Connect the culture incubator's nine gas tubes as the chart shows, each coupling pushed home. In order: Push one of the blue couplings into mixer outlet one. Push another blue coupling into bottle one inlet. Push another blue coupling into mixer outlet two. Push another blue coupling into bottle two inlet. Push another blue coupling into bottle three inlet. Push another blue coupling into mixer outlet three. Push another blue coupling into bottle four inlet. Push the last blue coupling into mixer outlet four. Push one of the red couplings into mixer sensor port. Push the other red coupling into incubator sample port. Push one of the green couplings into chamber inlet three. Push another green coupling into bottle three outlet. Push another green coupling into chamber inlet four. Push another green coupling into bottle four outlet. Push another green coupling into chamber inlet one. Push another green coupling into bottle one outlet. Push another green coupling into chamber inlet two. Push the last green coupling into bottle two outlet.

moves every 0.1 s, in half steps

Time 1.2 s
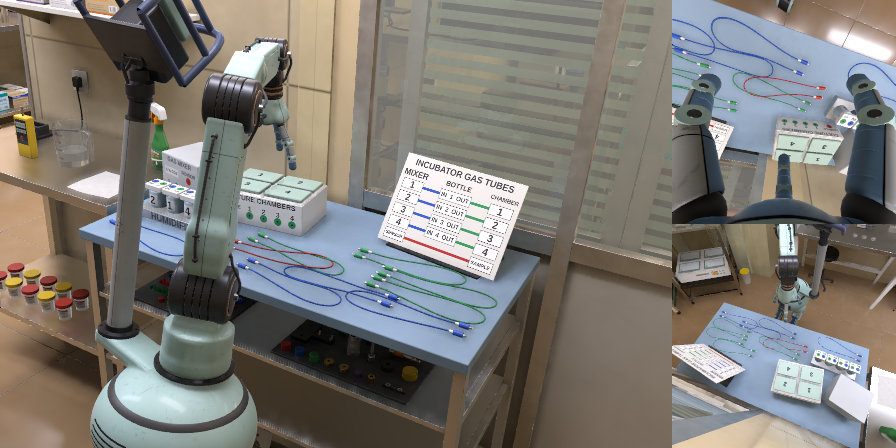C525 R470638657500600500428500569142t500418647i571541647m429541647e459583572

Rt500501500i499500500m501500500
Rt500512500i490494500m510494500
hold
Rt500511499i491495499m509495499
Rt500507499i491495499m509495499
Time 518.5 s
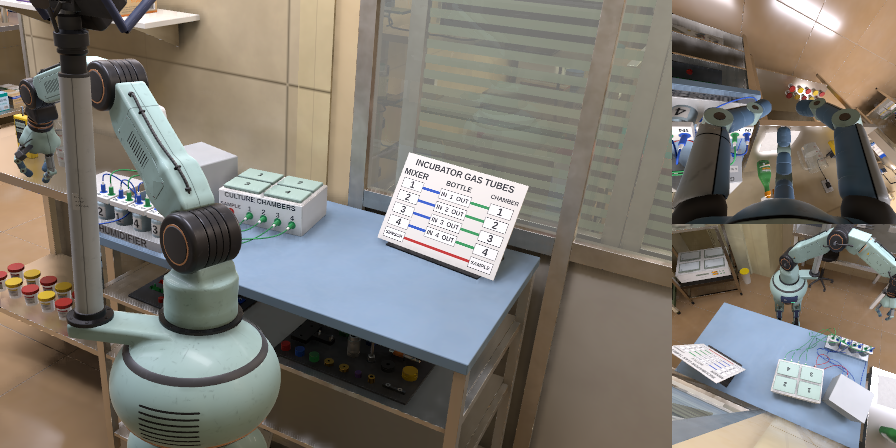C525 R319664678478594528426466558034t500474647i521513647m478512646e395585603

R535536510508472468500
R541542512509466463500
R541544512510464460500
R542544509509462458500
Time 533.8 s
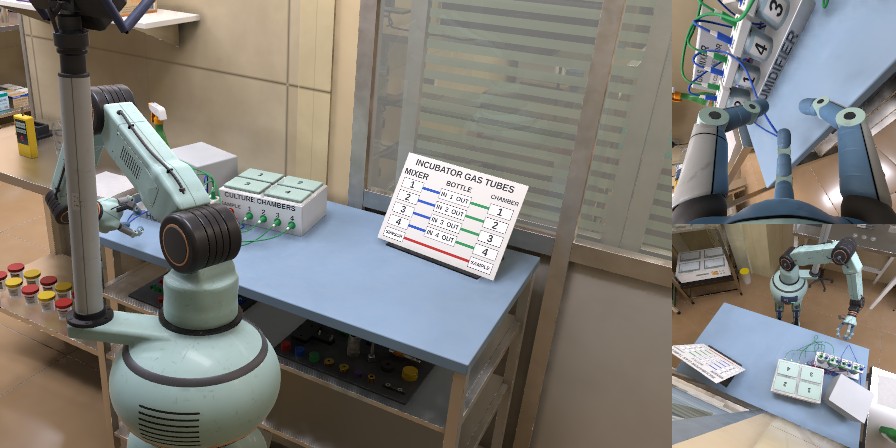C525 R374700686545550574474587458040t500472646i524514646m476514646e387600609

R475464455
R480472468
R488482482
R495490491
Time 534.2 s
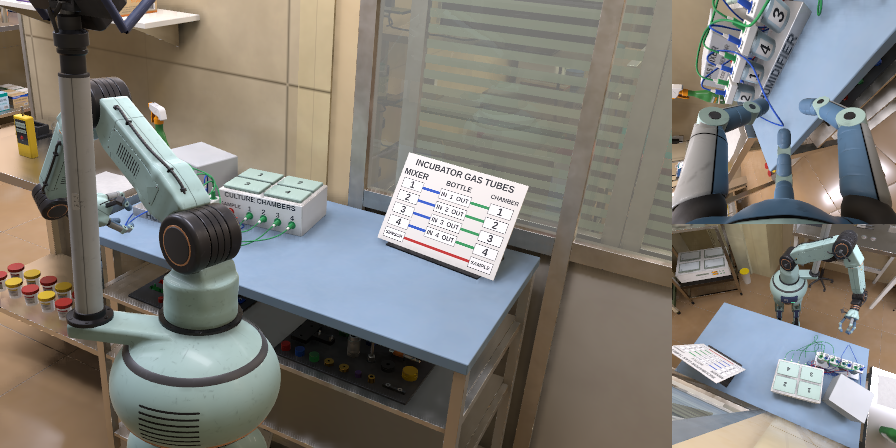C525 R370694680545550574474587458040t500472646i524514646m476514646e386595604

R499498498
hold
hold
hold
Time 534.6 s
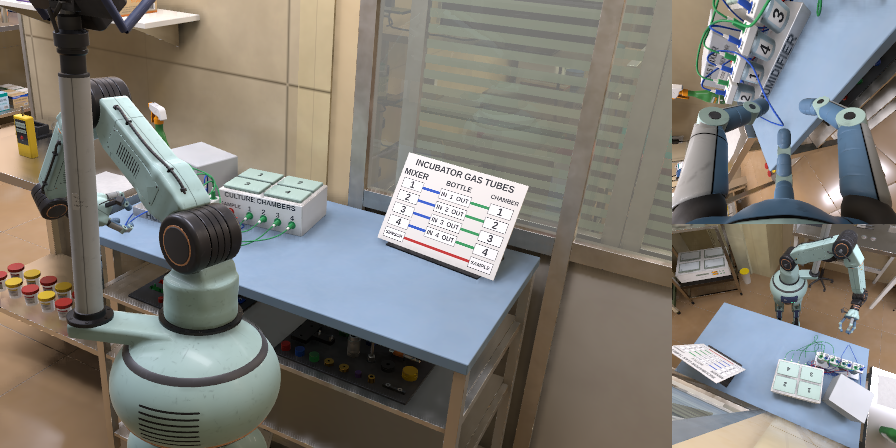C525 R370694680545550574474587457040t500472646i524514646m476514646e386595604

hold
hold
hold
hold
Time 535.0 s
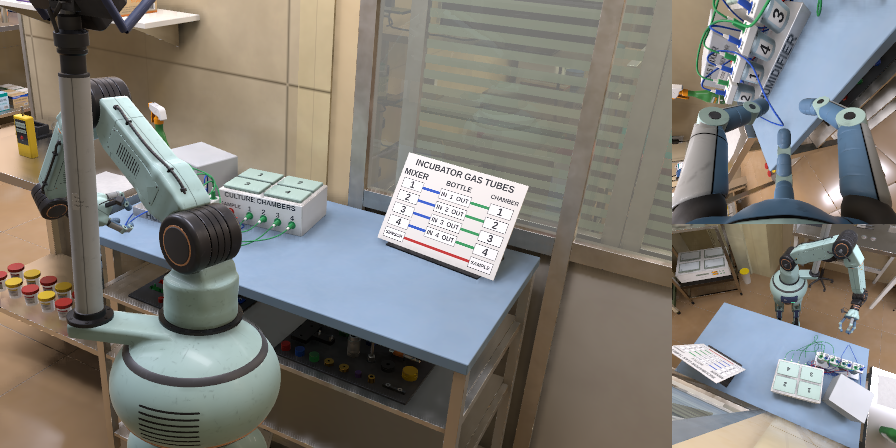C525 R370694680545550574474587457040t500472646i524514646m476514646e386595604

done
